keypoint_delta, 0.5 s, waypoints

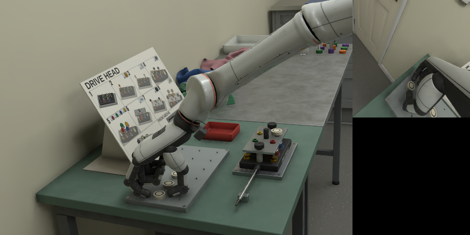R -95 587 1023, 0 100 1, -100 0 8, 21, tips 24 37 154, 24 96 156, 9 61 106, -14 57 94, -30 55 85. Base. Camera 599, -3 35 94, 100 9 0

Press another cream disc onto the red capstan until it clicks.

R500501500492500500509500499t500506500i500493501m500500500r500500500l500500500 B500500500
